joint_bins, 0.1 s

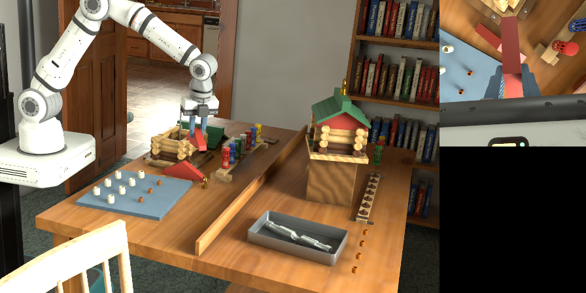R joints 0 28 94 10 64 53, 595 38 167, -9 16 -98, 84 54 1, 23. Torso joints 417. Base. Camera 1018 -1492 654, -21 93 -32, 97 24 6

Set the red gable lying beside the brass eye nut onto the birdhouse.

124 124 133 126 128 120 0 128 128 128 128
